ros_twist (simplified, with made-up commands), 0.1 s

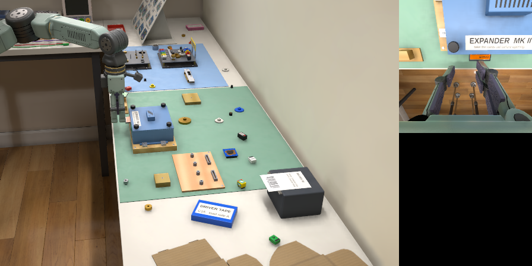R 801 -21 844, 0 0 -100, -1 -100 0, 46. Base. Camera 771 -1515 1578, 18 86 -48, 98 -19 2

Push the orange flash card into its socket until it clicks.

twist: {linear: {x: 0.000, y: 0.000, z: 0.000}, angular: {x: 0.00, y: 0.00, z: 0.00}}
gripper: {position: 0.046}
cmd_vel: {linear: {x: 0.000, y: 0.000}, angular: {z: 0.00}}
